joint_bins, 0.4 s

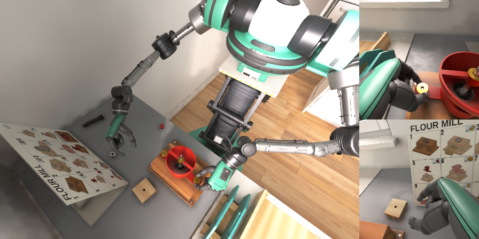R joints 29 41 -27 80 74 -41 26, 599 -222 142, 12 70 -70, 99 -17 0, 23, tips 15 20 124, 15 73 125, 6 43 74, -10 40 66, -21 39 60. L joints 47 42 -73 104 14 -52 109, 523 59 106, 21 -52 -83, -93 -37 -1, 9, tips 18 -30 124, 15 -63 124, 6 -45 63, -10 -42 56, -22 -41 51. Torso joints 368. Base. Camera 733 87 775, -48 -30 -82, -59 81 5

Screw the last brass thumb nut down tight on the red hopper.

128 128 128 128 128 128 128 61 128 128 128 128 128 128 128 128 128 128 128 128 128 128 128 140 137 119 118 164 166 84 0 127 128 128 128 128 128 128 128 128 128 128 128 128 128 128 128 128 128 128
